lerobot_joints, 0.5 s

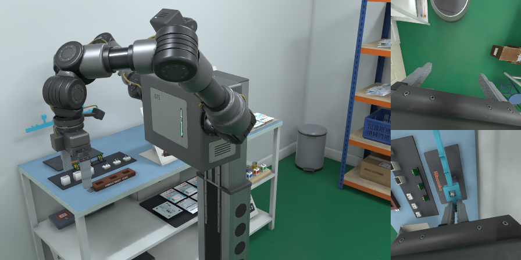R joints 25 111 -58 74 -64 26 -124, 188 -807 1012, 0 0 -100, 17 -99 0, 7. L joints 137 17 -126 88 -74 45 153, 546 204 1232, 0 0 -100, 0 100 0, 110. Torso joints 776. Base. Camera 855 1091 1703, -56 -74 -38, -79 61 -2
{"right_j1.pos": 25.2, "right_j2.pos": 110.5, "right_j3.pos": -57.9, "right_j4.pos": 74.1, "right_j5.pos": -64.2, "right_j6.pos": 26.0, "right_j7.pos": -123.9, "right_grip.pos": 7, "left_j1.pos": 137.0, "left_j2.pos": 16.9, "left_j3.pos": -125.9, "left_j4.pos": 87.8, "left_j5.pos": -73.6, "left_j6.pos": 45.1, "left_j7.pos": 152.9, "left_grip.pos": 100, "t1.pos": 775.8, "forward.pos": 0.0, "left.pos": 0.0, "turn_left.pos": 0.0}

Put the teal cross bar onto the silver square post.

{"right_j1.pos": 24.5, "right_j2.pos": 110.3, "right_j3.pos": -57.3, "right_j4.pos": 73.8, "right_j5.pos": -64.7, "right_j6.pos": 26.0, "right_j7.pos": -124.0, "right_grip.pos": 20, "left_j1.pos": 137.1, "left_j2.pos": 17.0, "left_j3.pos": -125.8, "left_j4.pos": 87.9, "left_j5.pos": -73.6, "left_j6.pos": 45.1, "left_j7.pos": 152.9, "left_grip.pos": 100, "t1.pos": 775.9, "forward.pos": 0.1, "left.pos": 0.0, "turn_left.pos": 0.0}
